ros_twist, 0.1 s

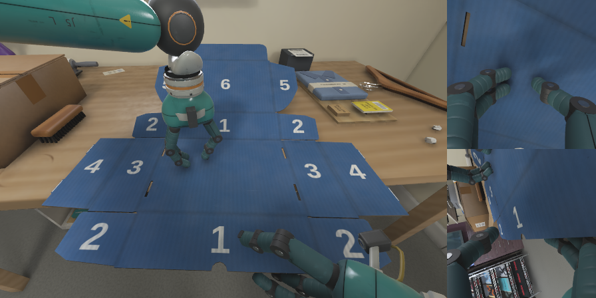R 268 -47 774, 48 76 -44, -24 -37 -90, 57, tips 0 -38 145, 12 37 146, -12 37 146. L 466 61 770, 0 0 -100, 31 -95 0, 25, tips 0 21 145, 12 -20 147, -12 -22 147. Base. Head 0 42. Camera 191 0 1036, 74 0 -67, 0 -100 0

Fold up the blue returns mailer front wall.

right_twist: {linear: {x: 0.037, y: 0.013, z: 0.159}, angular: {x: -0.42, y: 0.24, z: 0.25}}
right_gripper: {position: 0.051}
right_thumb: {thumb_x: 0.000, thumb_y: 0.016, thumb_z: 0.000}
right_index: {index_x: 0.000, index_y: 0.000, index_z: 0.000}
right_middle: {middle_x: 0.000, middle_y: -0.017, middle_z: 0.000}
left_twist: {linear: {x: 0.000, y: 0.004, z: -0.011}, angular: {x: 0.00, y: 0.00, z: 0.00}}
left_gripper: {position: 0.027}
left_thumb: {thumb_x: 0.000, thumb_y: 0.000, thumb_z: 0.000}
left_index: {index_x: 0.000, index_y: 0.000, index_z: 0.000}
left_middle: {middle_x: 0.000, middle_y: 0.000, middle_z: 0.000}
cmd_vel: {linear: {x: 0.000, y: 0.000}, angular: {z: 0.00}}
head: {pan: 0.00, tilt: 0.00}
